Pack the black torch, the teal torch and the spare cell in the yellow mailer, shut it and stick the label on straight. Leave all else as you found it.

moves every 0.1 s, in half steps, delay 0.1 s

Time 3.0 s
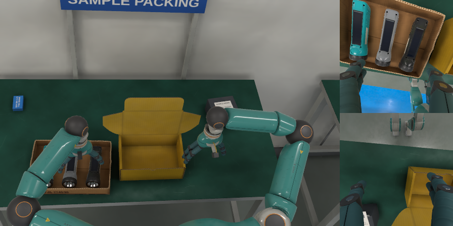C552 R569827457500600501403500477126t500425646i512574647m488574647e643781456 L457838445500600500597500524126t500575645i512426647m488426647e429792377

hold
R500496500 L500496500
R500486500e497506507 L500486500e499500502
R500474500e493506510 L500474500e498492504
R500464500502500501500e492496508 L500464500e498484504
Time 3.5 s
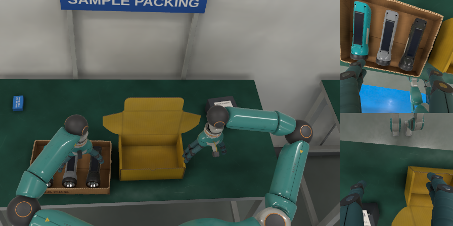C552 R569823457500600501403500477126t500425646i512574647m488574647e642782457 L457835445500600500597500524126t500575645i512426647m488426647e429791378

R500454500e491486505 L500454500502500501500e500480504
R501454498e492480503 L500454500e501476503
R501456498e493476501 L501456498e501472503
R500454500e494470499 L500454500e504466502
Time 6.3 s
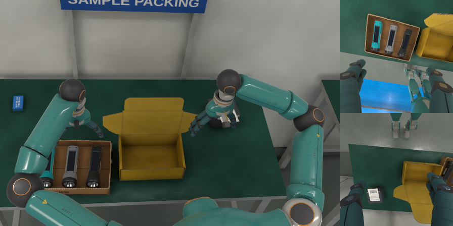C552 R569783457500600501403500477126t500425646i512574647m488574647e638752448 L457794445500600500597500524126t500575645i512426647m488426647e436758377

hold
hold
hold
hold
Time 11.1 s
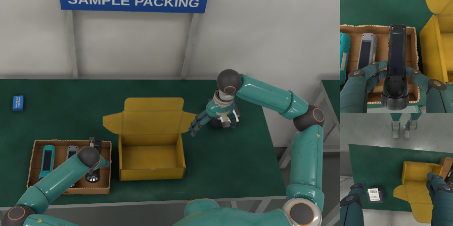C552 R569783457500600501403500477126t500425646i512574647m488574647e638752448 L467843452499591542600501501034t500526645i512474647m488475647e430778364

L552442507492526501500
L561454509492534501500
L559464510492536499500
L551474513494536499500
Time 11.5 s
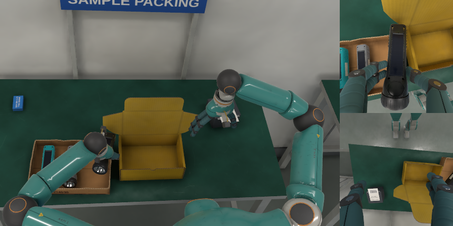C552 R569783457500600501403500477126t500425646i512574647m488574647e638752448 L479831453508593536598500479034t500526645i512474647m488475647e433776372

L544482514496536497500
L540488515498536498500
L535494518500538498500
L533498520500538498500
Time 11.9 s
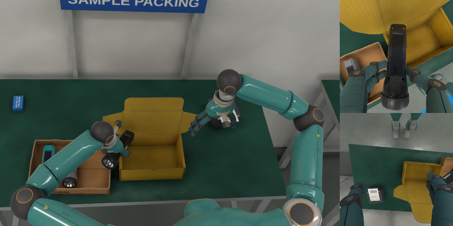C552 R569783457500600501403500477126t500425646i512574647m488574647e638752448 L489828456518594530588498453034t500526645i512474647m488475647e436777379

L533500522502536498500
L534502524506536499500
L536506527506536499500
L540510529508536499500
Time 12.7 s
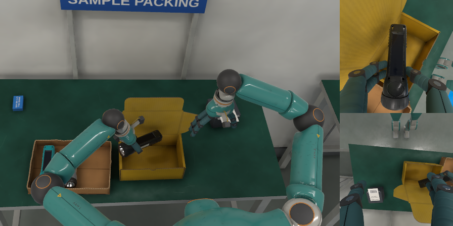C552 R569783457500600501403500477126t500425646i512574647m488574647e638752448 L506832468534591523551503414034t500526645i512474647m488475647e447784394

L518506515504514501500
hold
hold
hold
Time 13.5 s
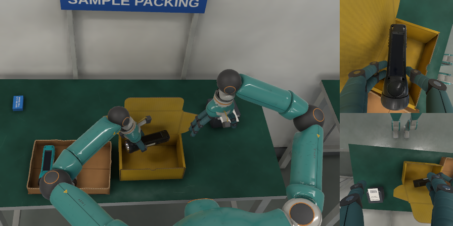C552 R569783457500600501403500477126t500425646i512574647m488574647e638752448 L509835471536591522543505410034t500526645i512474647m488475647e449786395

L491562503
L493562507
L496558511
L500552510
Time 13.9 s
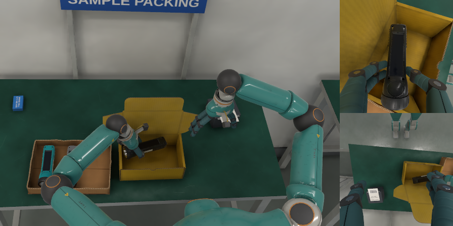C552 R569783457500600501403500477126t500425646i512574647m488574647e638752448 L508848472536591522543505410034t500526645i512474647m488475647e451792395

L499544508
L499536506
L499530506
L501520504t500484495i500514496m500514496
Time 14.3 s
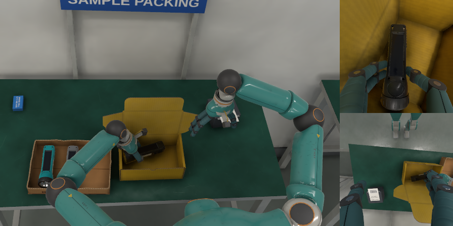C552 R569783457500600501403500477126t500425646i512574647m488574647e638752448 L508858474536591522543505410034t500526645i512474647m488475647e453797395

L500510500t500501500i500501500m500501500
Lt500501500i500499500m500499500
Lt500502500i500497500m500497500
Lt500502500i500496500m500496500
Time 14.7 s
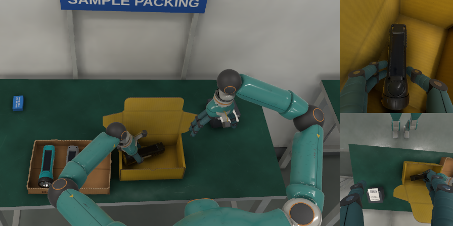C552 R569783457500600501403500477126t500425646i512574647m488574647e638752448 L508859474536591522543505410038t500529645i512473647m488473647e454797395

Lt500503500i500496500m500496500
hold
hold
hold
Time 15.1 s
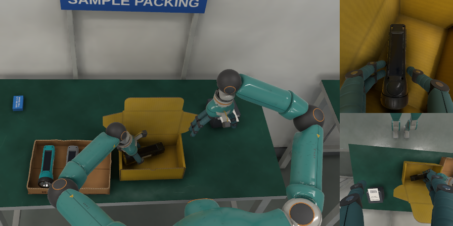C552 R569783457500600501403500477126t500425646i512574647m488574647e638752448 L508860474536591522543505410046t500532645i512469647m488469647e454797395

Lt500501500
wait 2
L500480500
L500460500
L501444496
L500434490t500504501i500496500m500496500
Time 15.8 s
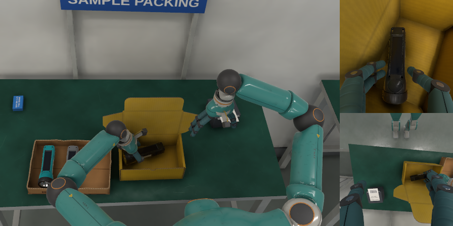C552 R569783457500600501403500477126t500425646i512574647m488574647e638752448 L508854474536591522543505410046t500532645i512469647m488469647e452794395

L491430484504498501500t500508501i500492500m500492500
L481434480510494500500t500508500
L452454484522486500500
L423474489535476500500
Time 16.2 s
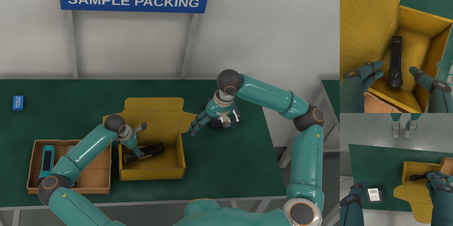C552 R569783457500600501403500477126t500425646i512574647m488574647e638752448 L504839471535589529546511412060t500539646i512462647m488462647e444787388

L404486494539468499500
L399494499535460500500
L396504504522446500500
L394512512513436496500
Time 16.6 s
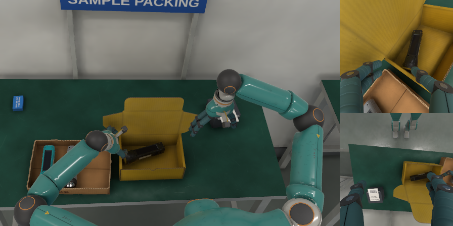C552 R569783457500600501403500477126t500425646i512574647m488574647e638752448 L483836470521578559567532434062t500541645i512461647m488461647e433787370

L390516515501432494500
L386518515490430490500
L384516512482434485500
L383516506477442480500
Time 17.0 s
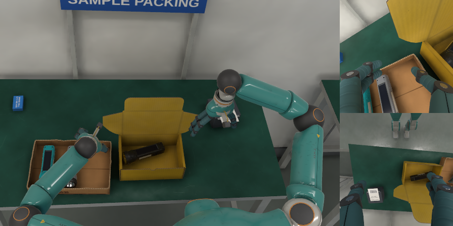C552 R569783457500600501403500477126t500425646i512574647m488574647e638752448 L457840473494579561593527475062t500541645i512461647m488461647e434789369

L383512496475454477500
R500500500 L385508486480466476500
L396506478486480477500
L417502475491494480500
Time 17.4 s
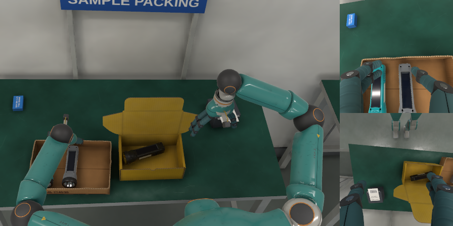C552 R569783457500600501403500477126t500425646i512574647m488574647e638752448 L429843470493590544600505505062t500541645i512461647m488461647e433786370

L452500482496500489500
hold
L500500500500500500500
hold
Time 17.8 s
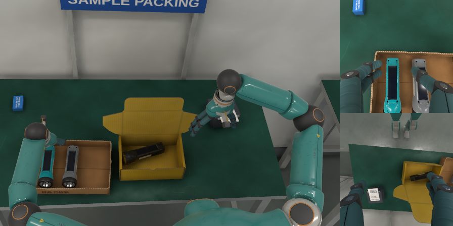C552 R569783457500600501403500477126t500425646i512574647m488574647e638752448 L423843468498591542600500504062t500541645i512461647m488461647e433786369

L500504500500498500500t500496500i500504500m500504500
L495524493500496500500
L490544488500494500500t500485497i500511498m500511498
L488550488500492500500t500496499i500503499m500503499
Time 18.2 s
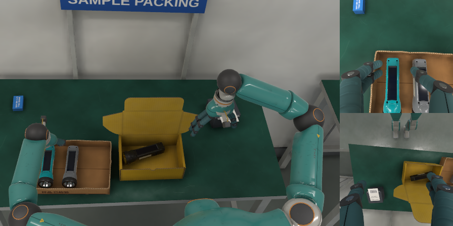C552 R569783457500600501403500477126t500425646i512574647m488574647e638752448 L423846467497591542600500507056t500538645i512464647m488464647e433788368

L492544490500494500500t500485497i500512498m500512498
L495540495t500505502i500497501m500497501
L498534498
L500532498
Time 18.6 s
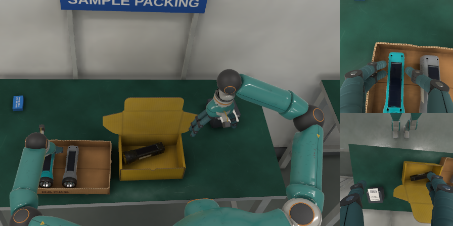C552 R569783457500600501403500477126t500425646i512574647m488574647e638752448 L421856465496591542600500510041t500529645i512470646m488471646e434791368

L500528500t500495500i500505500m500505500
L500520500t500488500i500512500m500512500
Lt500487500i500512500m500512500
L500502500t500487500i500512500m500512500
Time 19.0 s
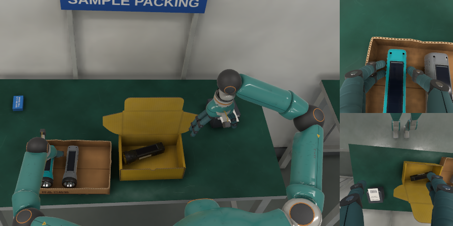C552 R569783457500600501403500477126t500425646i512574647m488574647e638752448 L421861465496591542600500510038t500528646i512473647m488473647e435793368

Lt500493497i500504498m500504498
Lt500481492i500513495m500514495
Lt500470485i500522491m500523491
Lt500468485i500525491m500525491
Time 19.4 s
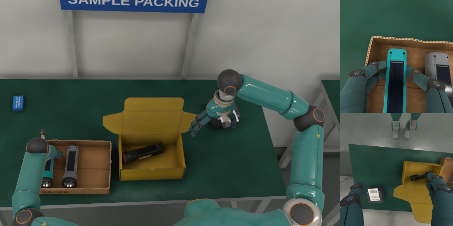C552 R569783457500600501403500477126t500425646i512574647m488574647e638752448 L421861465496591542600500510035t500526646i512474647m488474647e435793368

Li500526491m500526491
Lt500469486
hold
hold
L500480500
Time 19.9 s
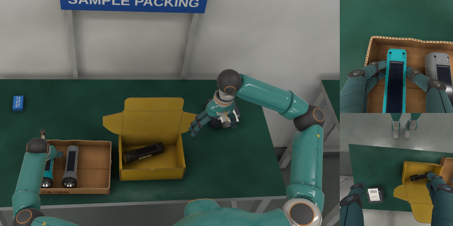C552 R569783457500600501403500477126t500425646i512574647m488574647e638752448 L421861465496591542600500510034t500526645i512474647m488474647e435793368

L500458500
L500432502
L504418501
L514418502498504500500
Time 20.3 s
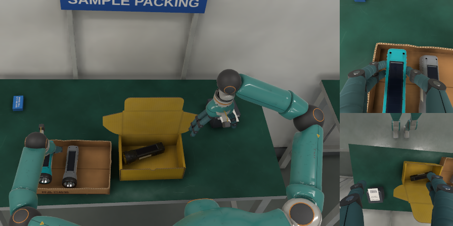C552 R569783457500600501403500477126t500425646i512574647m488574647e638752448 L421848465496590542599500510034t500526645i512474647m488474647e432787367

L528432505496512499500
L547454508492522497500
L565470509490528496500
L578482509490532496500
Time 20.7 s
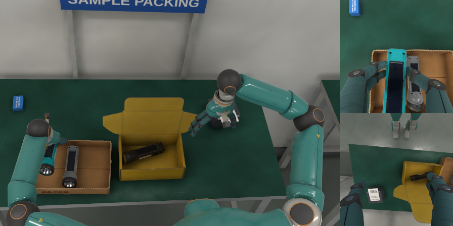C552 R569783457500600501403500477126t500425646i512574647m488574647e638752448 L431837466503592538600499495034t500525645i512474647m488474647e433783370

L583486510493534495500
L586488507493534495500
L588488505493536495500
L591490504495536495500
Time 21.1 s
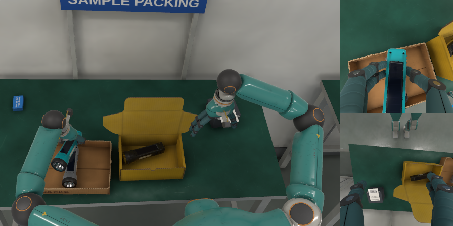C552 R569783457500600501403500477126t500425646i512574647m488574647e638752448 L450834468516594531595494470034t500525645i512474647m488474647e435783376

L595490502495534495500
L595490500497534495500
L595490500497536495500
L599492501497536495500
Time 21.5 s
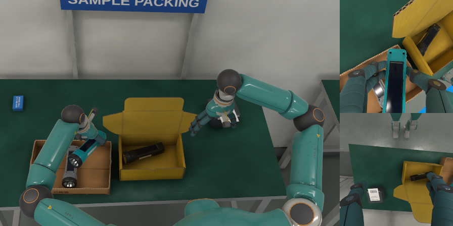C552 R569783457500600501403500477126t500425646i512574647m488574647e638752448 L472832468526594522583490446034t500525645i512474647m488474647e440784383

L599492501497536495500
L600494499499536496500
L602494499501534496500
L601496501501534496500
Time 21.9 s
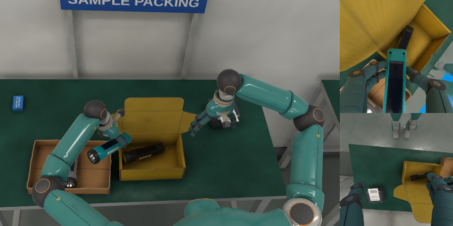C552 R569783457500600501403500477126t500425646i512574647m488574647e638752448 L494830468534593513565487425034t500525645i512474647m488474647e447786392

L599498501499536496500
L599500503501536494500
L597506503503534494500
L595512502503534494500
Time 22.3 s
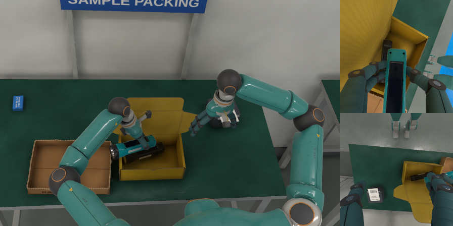C552 R569783457500600501403500477126t500425646i512574647m488574647e638752448 L517831469540592504542486411034t500525645i512474647m488474647e457788402

L591512502503534492500
L579514501503528492500
L565514501503524494500
L536506500503514496500m500527490
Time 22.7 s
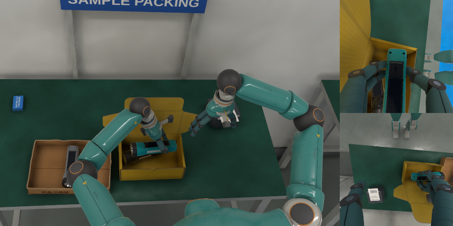C552 R569783457500600501403500477126t500425646i512574647m488574647e638752448 L534834469544590496520486403034t500525645i512474647m488474647e468791409

L512500500
L500500500
hold
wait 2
L498522498498500500500
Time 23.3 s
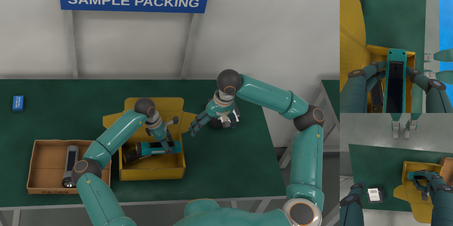C552 R569783457500600501403500477126t500425646i512574647m488574647e638752448 L536834469545589496518487403034t500525645i512474647m488474647e469791410

L498546498494500501500
L499562496488500500500
L499564494486500500500
L499564492486500500500
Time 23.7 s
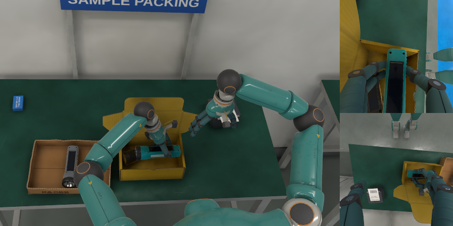C552 R569783457500600501403500477126t500425646i512574647m488574647e638752448 L536845468545589490518480404034t500525645i512474647m488474647e472796409

L499558494488500498500
L501550496490500498500
L500542498
L500534500
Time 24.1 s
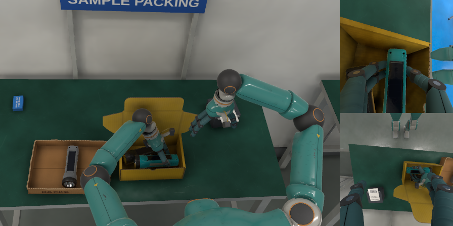C552 R569783457500600501403500477126t500425646i512574647m488574647e638752448 L536857466546587483518472406034t500526645i512474647m488474647e477801410

L500528500t500476491i500520494m500521493
L500516500t500492498i500507499m500507499
Lt500501500i500499500m500499500
Lt500502500i500498500m500498500
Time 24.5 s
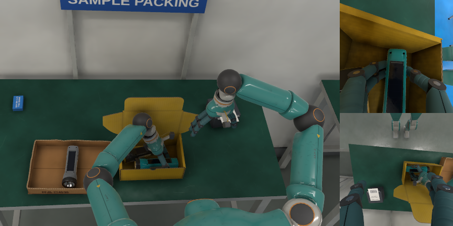C552 R569783457500600501403500477126t500425646i512574647m488574647e638752448 L536861466546587483518472406036t500527645i512474647m488474647e478802409

Lt500502500i500496500m500496500
Lt500502500i500495500m500494500
Lt500503500i500496500m500493500
Lt500503500m500492500
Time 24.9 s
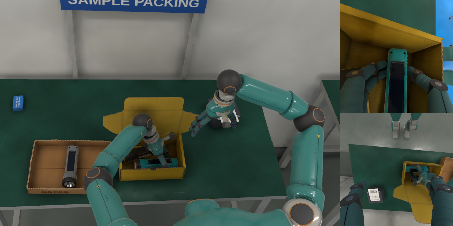C552 R569783457500600501403500477126t500425646i512574647m488574647e638752448 L536861466546587484518473405041t500531646i512470647m488474647e478802409

Lt500503500m500491500
hold
Lm500490500
Lm500489500
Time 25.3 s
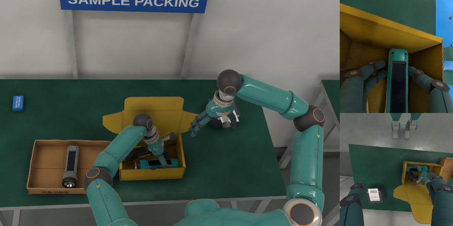C552 R569783457500600501403500477126t500425646i512574647m488574647e638752448 L536861466546587484518473405045t500533646i512468647m488473646e477802409

Lm500488500
hold
Lm500488501
L495502503m500488501
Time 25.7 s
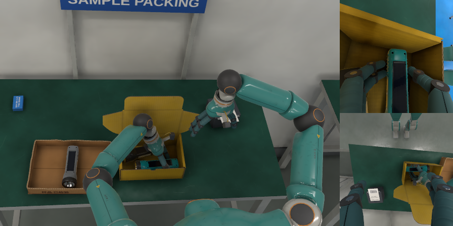C552 R569783457500600501403500477126t500425646i512574647m488574647e638752448 L536861466546587484518473405046t500533646i512468647m488471646e477802409

L495486503m500487501
L495466503m500488500
L497446504502500500500
L500434502506500501500t500499500m500500499
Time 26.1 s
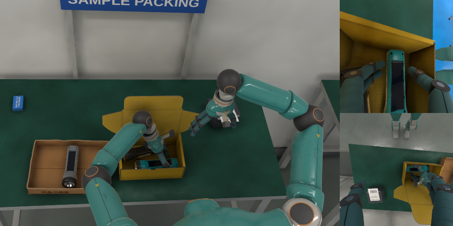C552 R569783457500600501403500477126t500425646i512574647m488574647e638752448 L536855467546588484518473405052t500534646i512468647m488459647e476799410

L498426498510500500500m500507500
L498428486514500500500m500509500e464482488
L497440459510500500500
L494454432504500501500
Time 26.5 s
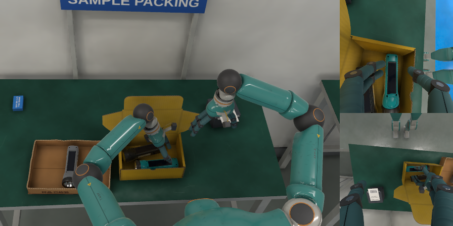C552 R569783457500600501403500477126t500425646i512574647m488574647e638751448 L535839463545589492519482403048t500533646i512468647m488466647e467795407

L492462415m500502500
L493462410
L492466405
L492466405
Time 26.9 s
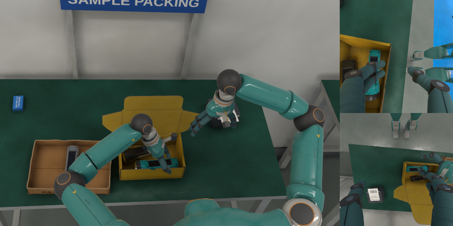C552 R569783457500600501403500477126t500425646i512574647m488574647e638752448 L534831443545589493519483403047t500533646i512468647m488468647e455794398

L494468416
L496476430
L497486461
hold
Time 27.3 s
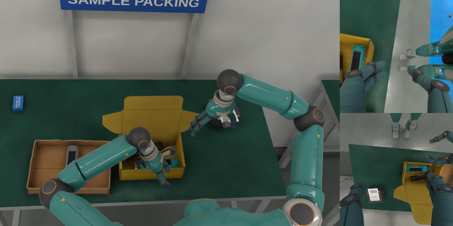C552 R569783457500600501403500477126t500425646i512574647m488574647e638752448 L533825429545589493519483403047t500533646i512468647m488468647e448792392

L500500500
hold
hold
B501502499
B502505498
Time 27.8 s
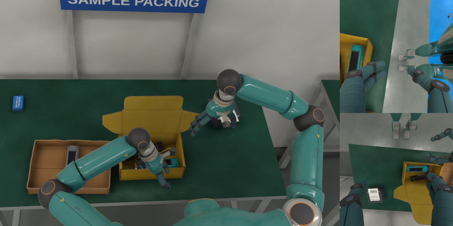C552 R569783457500600501403500477126t500425646i512574647m488574647e638752448 L533825429545589492519482403047t500533646i512468647m488468647e448792392

B503508496
B504512494
B505516492
B506519491
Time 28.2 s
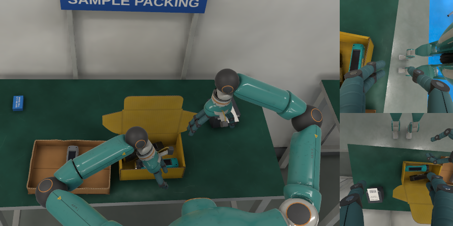C552 R566783458500600501402500479126t500425646i512574647m488574647e635752447 L529825430545589491517482403047t500533646i512468647m488468647e443792394

B508521490
B509524488
B510527487
B511529486
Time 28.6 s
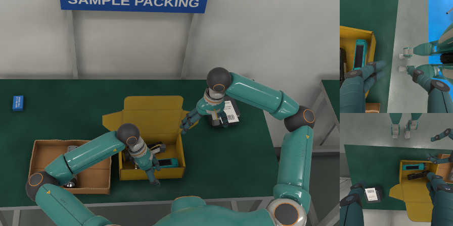C552 R560783459500600501402500482126t500425646i512574647m488574647e627752446 L522825432544589490514482403047t500533646i512468647m488468647e434792400

B511531485
B512533483
B513534483
B513536482
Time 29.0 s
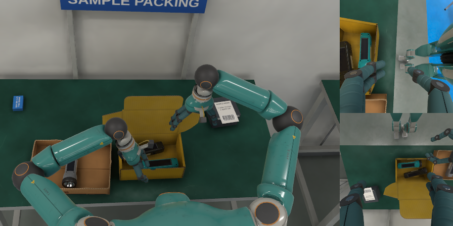C552 R549783461500600501401500487126t500425646i512574647m488574647e617752445 L510825437544589487508482402047t500533646i512468647m488468647e422792409

B514537482
B514538481
B514538481
B514538482
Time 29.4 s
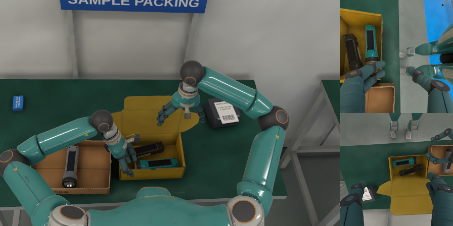C552 R539783464500600501400500492126t500425646i512574647m488574647e605752444 L499825441543589485503482402047t500533646i512468647m488468647e408792419

B514538482
B514537482
B513536482
B513535482
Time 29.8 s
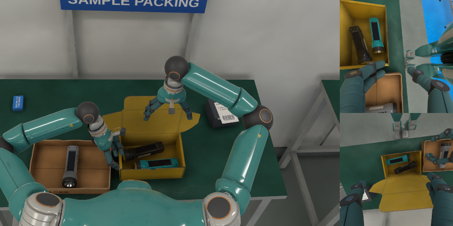C552 R528783468500600501400500498126t500425646i512574647m488574647e593752444 L486825447542589483498482402047t500533646i512468647m488468647e394792430

B512534483
B512532484
B511530486
B510527487
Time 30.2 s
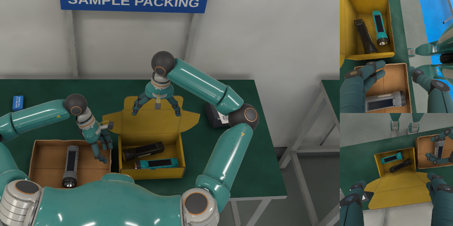C552 R518783471500600501400500503126t500425646i512574647m488574647e582752445 L476825453541589481493482402047t500533646i512468647m488468647e384792440

B509525488
B508522489
B507519490
B506516492
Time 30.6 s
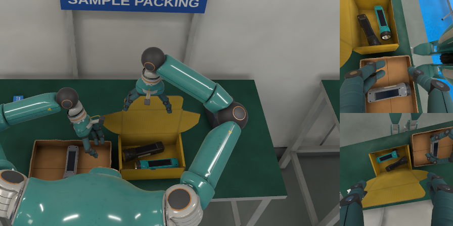C552 R512783474500600501400500507126t500425646i512574647m488574647e575752445 L469825458541589479489482402047t500533646i512468647m488468647e376792448

B505513494
B503510495
B502507497
hold
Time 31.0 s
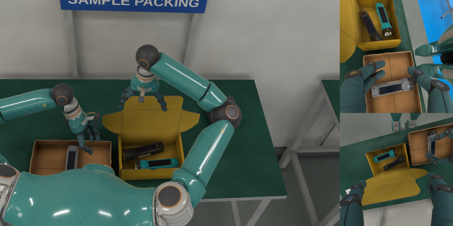C552 R509783476500600501400500509126t500425646i512574647m488574647e572752446 L465825460540589478488482402047t500533646i512468647m488468647e373792451

hold
hold
R517496475502498502500e529482478 L477510522508486499500t500506500i500494500m500494500
R533492447505498505500e560462451 L448522546518472499500
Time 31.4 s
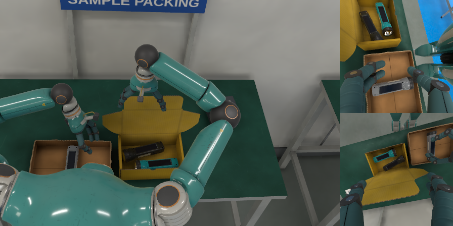C552 R509783476500600501400500508126t500425646i512574647m488574647e574750444 L465826461540589480489483402047t500533646i512468647m488468647e371792450

R542488427505498505500e573462435 L432528558522462499500t500506500i500494500
R547488418503496506500e569478433 L427532567522454501500
R544484415503498506500e563486434 L424530576519448503500
R540482413e555486435 L426532577509444505500
